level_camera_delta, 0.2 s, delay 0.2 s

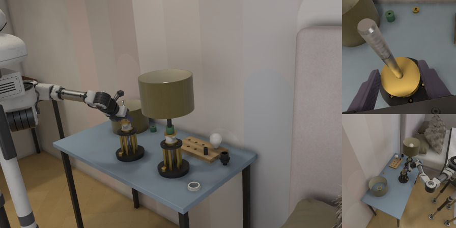R -280 601 1568, 29 70 65, 92 0 -40, 57. Base. Camera 802, -3 35 94, 100 8 0

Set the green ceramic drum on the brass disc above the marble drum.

R500502499499500500511 B500500500
